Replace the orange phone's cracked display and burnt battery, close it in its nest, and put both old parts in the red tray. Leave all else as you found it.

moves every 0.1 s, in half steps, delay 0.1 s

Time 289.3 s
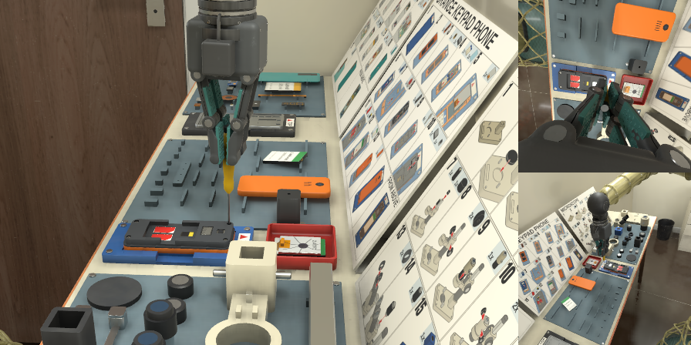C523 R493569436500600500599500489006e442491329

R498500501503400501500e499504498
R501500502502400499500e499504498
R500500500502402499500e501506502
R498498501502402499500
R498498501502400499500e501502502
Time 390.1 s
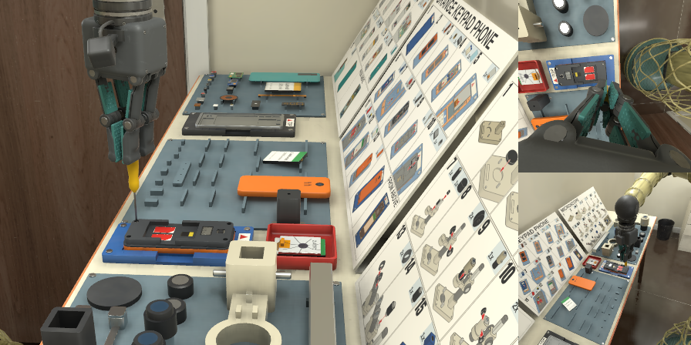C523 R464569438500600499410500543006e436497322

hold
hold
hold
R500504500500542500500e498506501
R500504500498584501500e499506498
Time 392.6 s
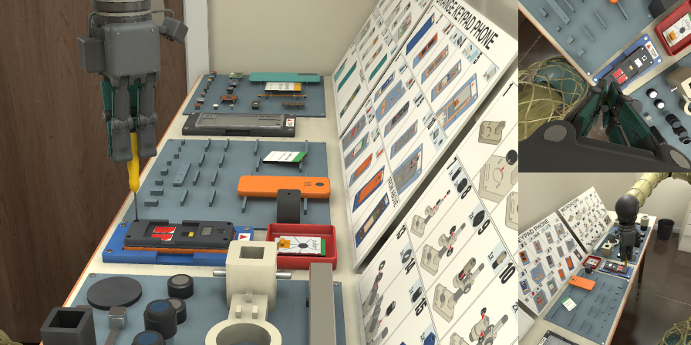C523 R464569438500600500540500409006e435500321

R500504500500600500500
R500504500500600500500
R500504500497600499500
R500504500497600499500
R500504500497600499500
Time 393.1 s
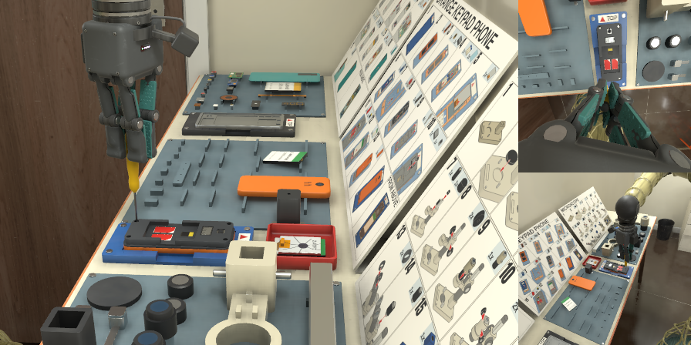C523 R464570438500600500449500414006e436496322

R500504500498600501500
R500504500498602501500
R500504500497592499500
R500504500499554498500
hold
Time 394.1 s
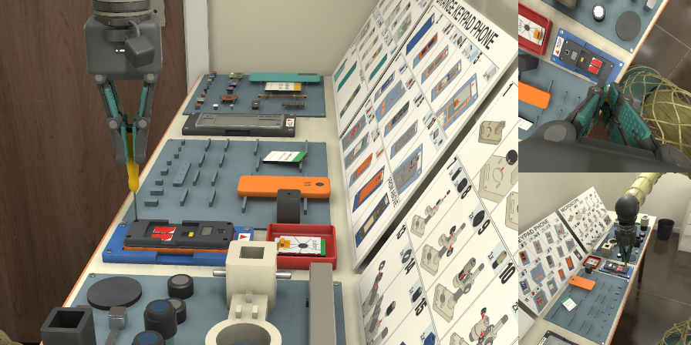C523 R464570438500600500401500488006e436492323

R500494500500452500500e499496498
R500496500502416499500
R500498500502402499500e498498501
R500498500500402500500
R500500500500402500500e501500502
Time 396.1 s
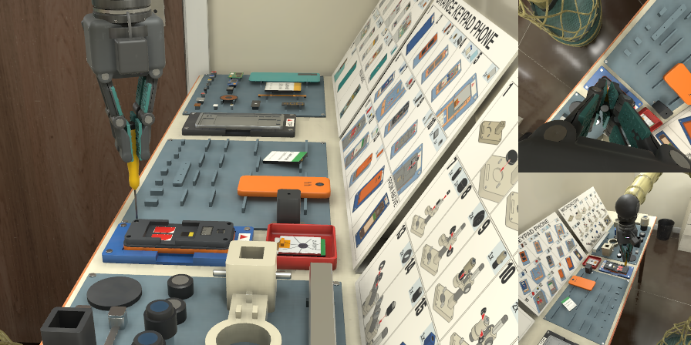C523 R464569438500600501589499545006e436489322

R500500500500400500500e502500499
R501498502503400501500
R498500501503400501500e499502503
R498500501502400499500
R498500501502400499500e500502500
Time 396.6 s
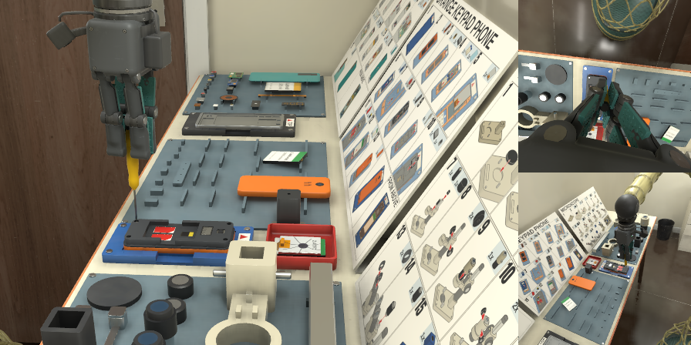C523 R464569438499600500514500599006e436489323

R501496502502400499500e502502499
R500500500500400500500
R500502500500402500500e502496504
R500500500503400501500e499504503
R500498500503412501500
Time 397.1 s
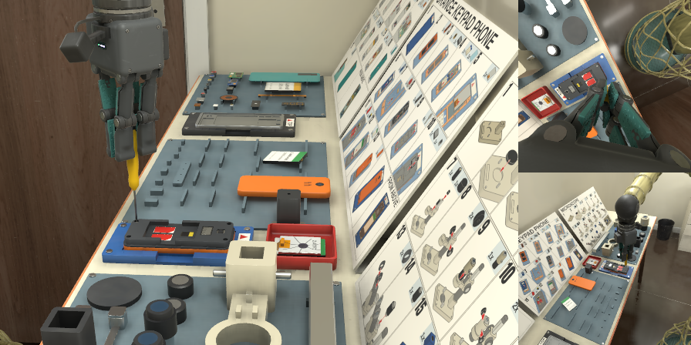C523 R464569438500600500428500569006e436489323

R500500500502450499500
hold
R501506502e502512499
R500508500e502510504
Re500504500
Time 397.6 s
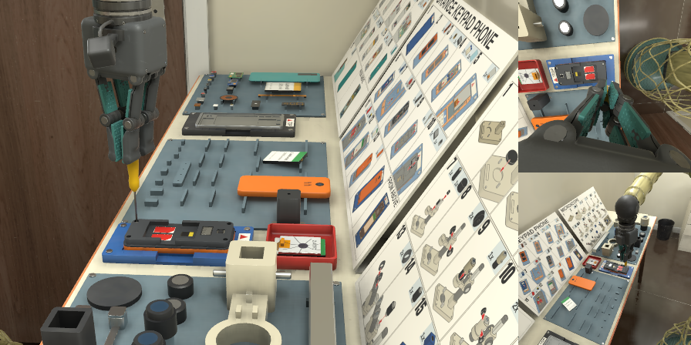C523 R464570438500600500410500543006e436489323

hold
hold
hold
R501504502498542501500
R501504502498584501500e503506501
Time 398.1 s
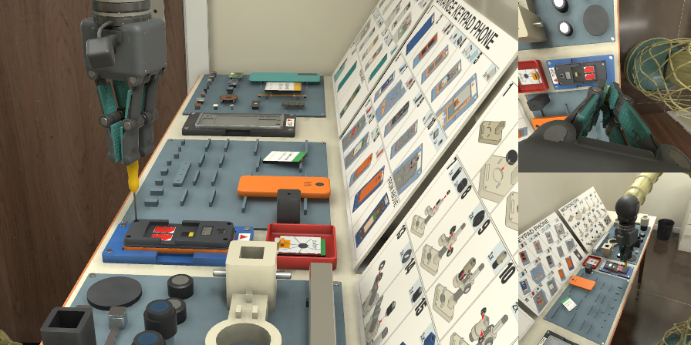C523 R464570438500600500412500547006e436490323

R500504500498600501500
R500504500499602498500e498506501
R500506500497602499500
R501504502498602501500e501506502
R501504502498600501500e500508500
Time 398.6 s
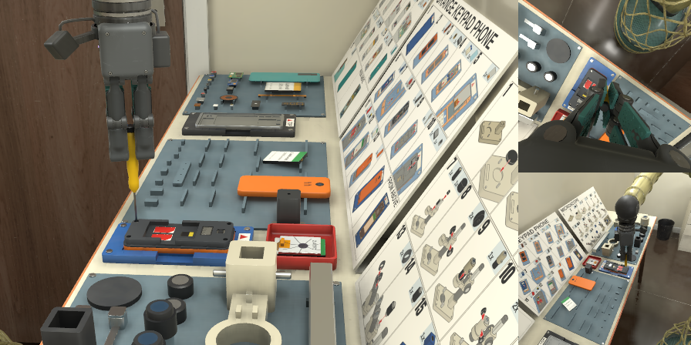C523 R464570438500600500485500599006e436490323

R500504500497600499500e500508500
R500504500499602498500
R500506500499602498500e498506496
R501506502498602501500
R501506502498602501500e501504497
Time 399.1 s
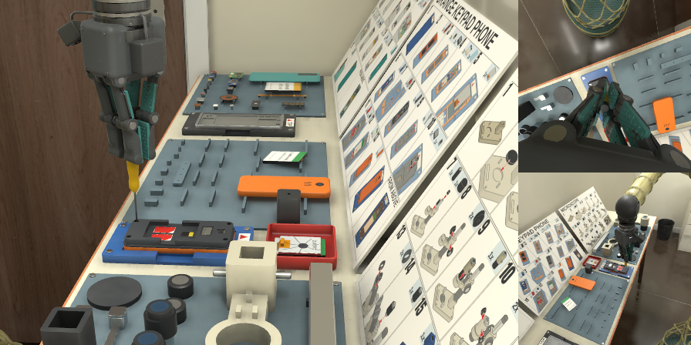C523 R464570438500600501572499569006e436491322

R500506500498602501500e499508498
R500506500500602500500e497508499
R500504500498602501500e499506498
R500504500498602501500
R500506500497602499500e501504502
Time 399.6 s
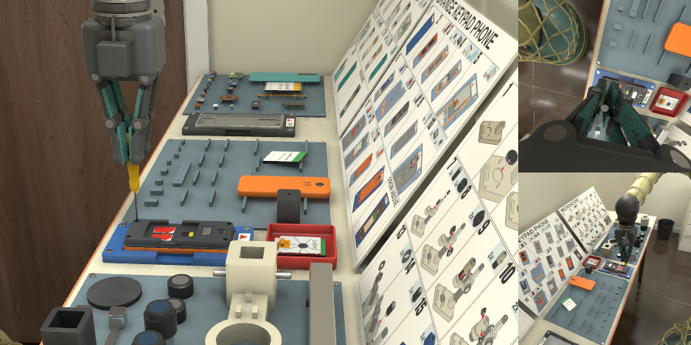C523 R464570438500600501598500481006e436492322

R500506500497600499500e501510502
R500504500498602501500
R500506500498602501500e502506499
R500506500497602499500
R500506500497602499500e501506497
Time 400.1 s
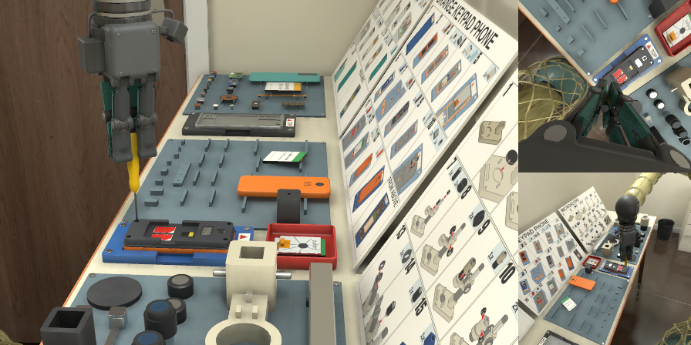C523 R464570438500600500541500409006e436492322

R500506500498602501500
R500506500498602501500e501508502
R500506500498602501500e499512498
R500504500497602499500
R500506500497600499500e501504497
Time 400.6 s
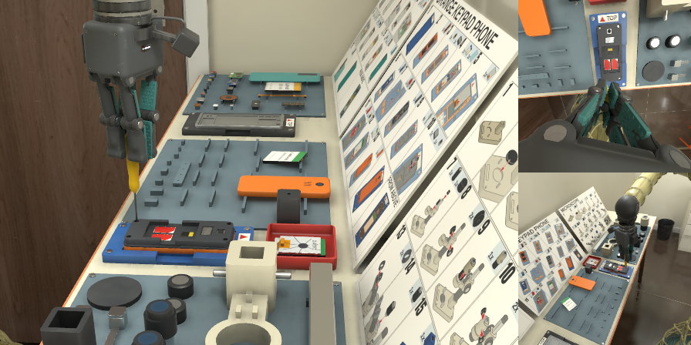C523 R464570438500600500449500414006e436493322

R500506500497600499500
R500504500497602499500e500508500
R500506500498592501500
R500506500500556500500
hold
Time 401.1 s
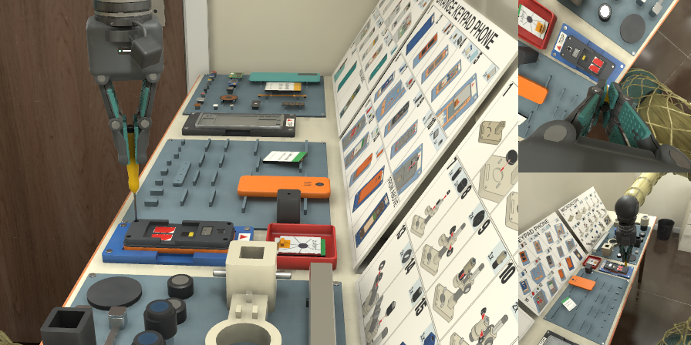C523 R464570438499600500401499484006e436494322

hold
hold
R500498500
R500494500500494500500
R500494500500458500500
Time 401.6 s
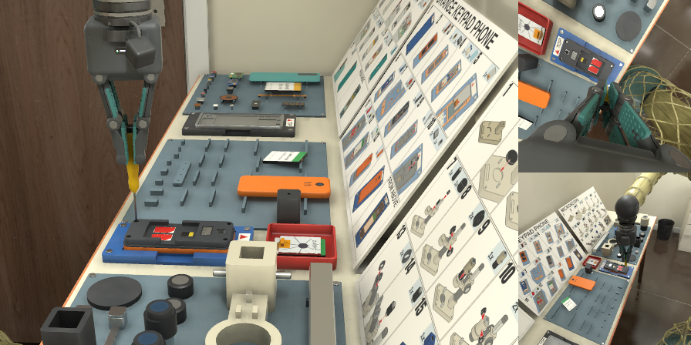C523 R464569438500600500401500487006e436493322

R501496502500420500500e501498497
R501498502502404499500
R500500500502400499500e497498499
R500500500502400499500e498502501
R500498500500402500500e501502502
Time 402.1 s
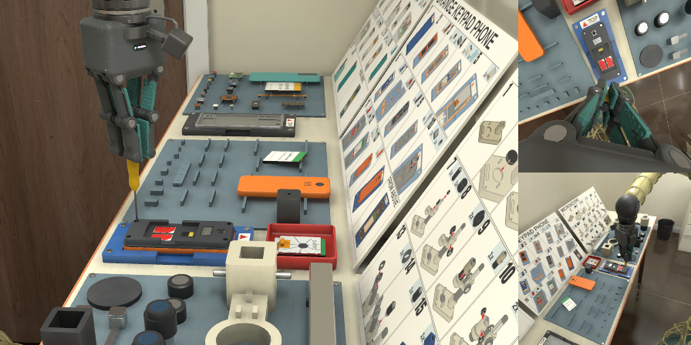C523 R464569438500600500439500421006e436492322

R501498502500400500500
R499500503503400501500e499502498
R498498501503400501500
R500500500502400499500e499502498
R501500502502400499500
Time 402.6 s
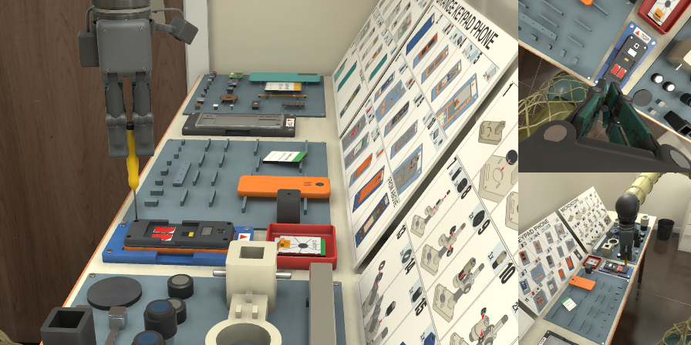C523 R464569438500600500530500404006e435492322

R501500502500400500500e502498504
R500500500500400500500
R498500501502400499500e499502498
R498498501503400501500e500504500
R498502501502400499500
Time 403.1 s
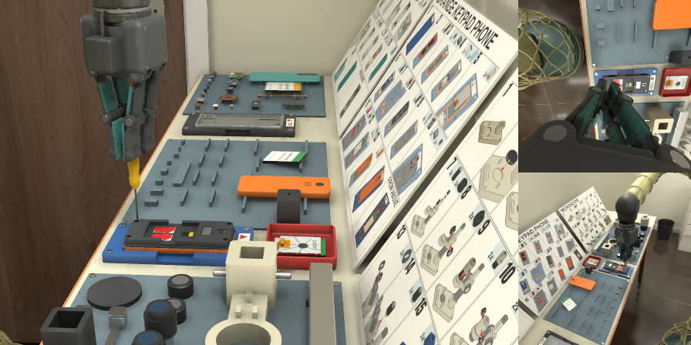C523 R464568438500600500595500469006e435492322

R501500502502400499500e499500498
R501498502502400499500
R500500500500400500500e503504501
R500500500500400500500
R500500500503400501500e499500503
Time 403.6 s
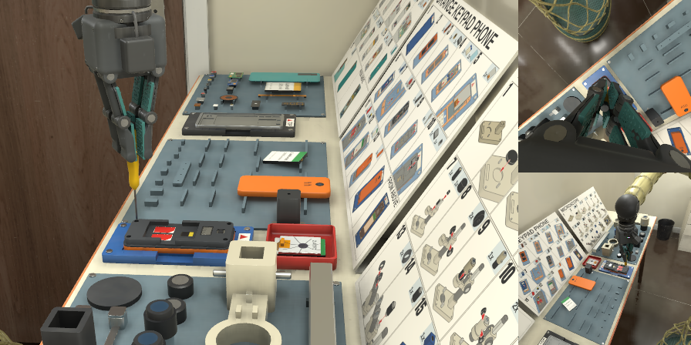C523 R464569438500600500580500560006e436492322

R499500503503400501500
R498498501502402499500e499500498
R500498500502400499500e501502502
R498502501502400499500
R500500500502400499500e500500500
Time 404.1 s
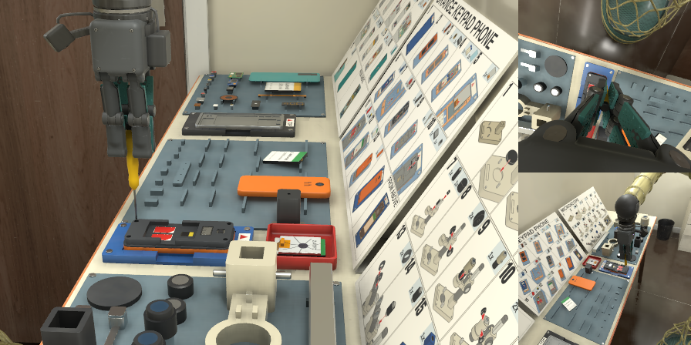C523 R464569438500600500497500600006e436491322

R500498500500400500500e501504497
R498500501501400502500
R501500502503400501500e500498500
R501498502502410499500
R498502501500446500500e501504502
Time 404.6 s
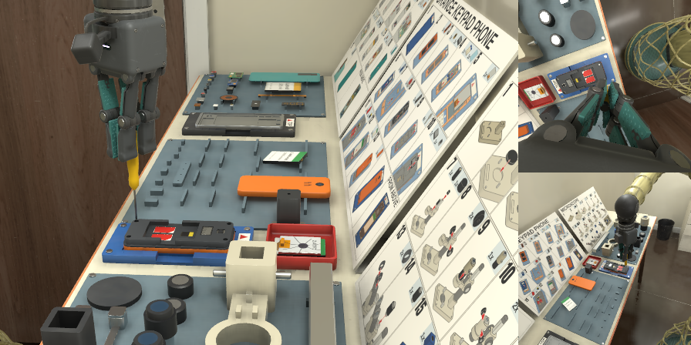C523 R464569438499600500417499556006e436491323

R500502500
R500506500500498500500
R500506500
R498506501
hold
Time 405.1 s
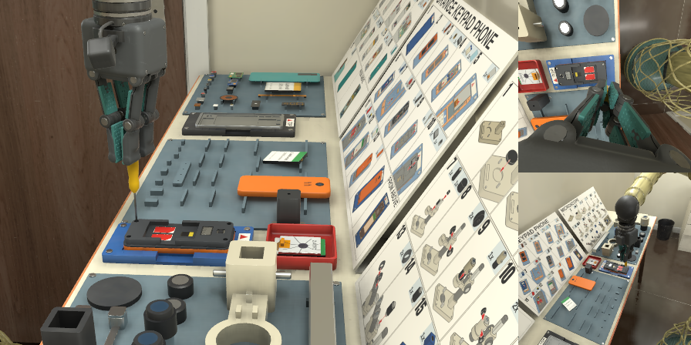C523 R464570438500600500410500543006e436492323

hold
hold
R500504500500542500500e500504500
R501504502498586501500
R501506502498600501500e501504497
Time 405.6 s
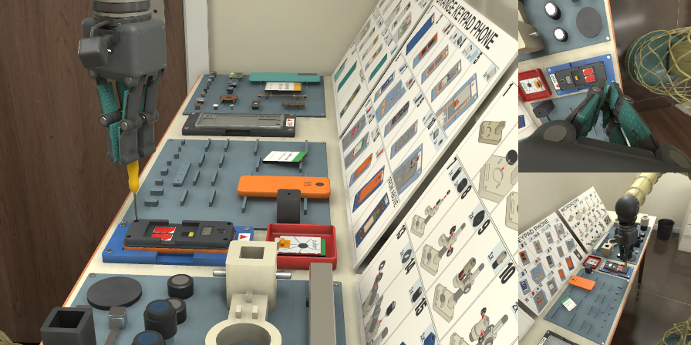C523 R464570438500600500421500561006e436492322

R499504503498602501500e500510500
R498504501499602498500e497508499
R500504500500602500500
R500504500500602500500e498506501
R501504502498600501500
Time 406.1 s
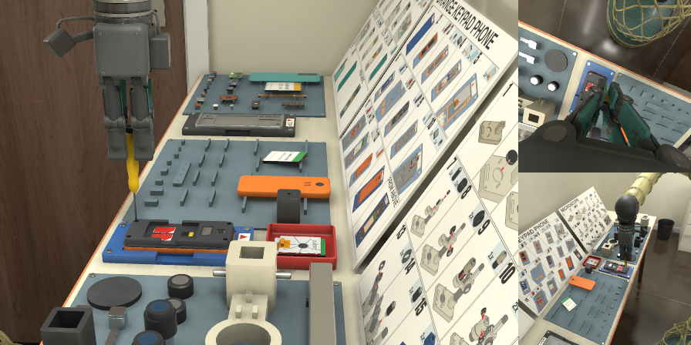C523 R464570438499600500505500600006e436492322

R501506502497600499500e502506499
R501506502497602499500
R500504500499602498500e497508499
R500506500500602500500
R500504500500602500500e498508501
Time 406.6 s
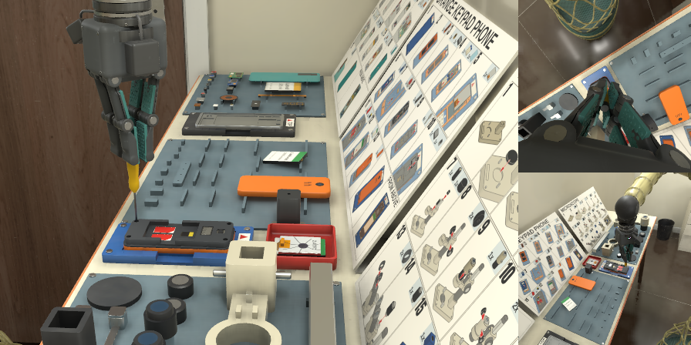C523 R464570438500600500584500554006e436492322

R500504500497602499500e502508499
R501506502497602499500
R501506502498602501500e501504497
R500506500498600501500
R500506500500600500500e498508501
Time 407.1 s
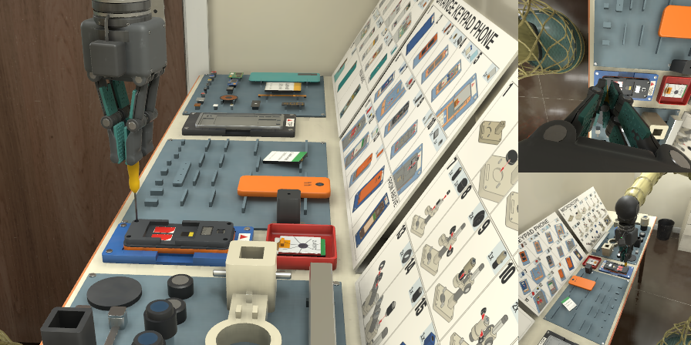C523 R464570438500600500593500462006e436493322

R500506500499602498500e498510501
R500504500497602499500e501508502
R500506500498602501500
R500506500498600501500e501504497
R500504500497600499500e502510499
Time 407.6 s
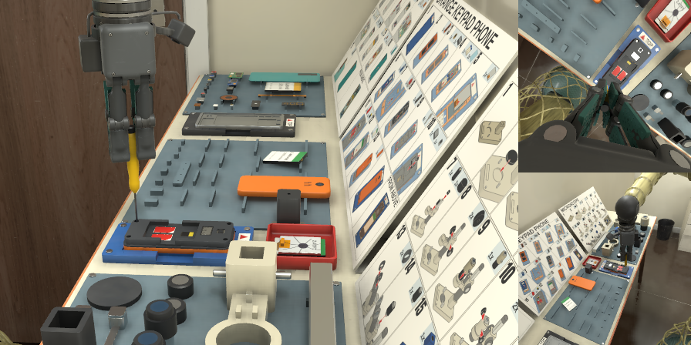C523 R464570438500600500523500403006e436493322

R500506500498602501500
R500504500498602501500e501504502
R500504500497602499500e501508502
R500506500497600499500
R500506500497600499500e501504497
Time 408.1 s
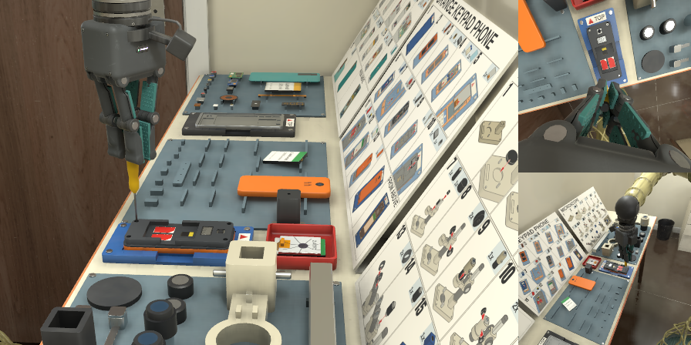C523 R464570438500600500433500425006e436495322

R500506500497602499500
R500506500498592501500e501506502
R500504500498554501500
R500504500500518500500
hold
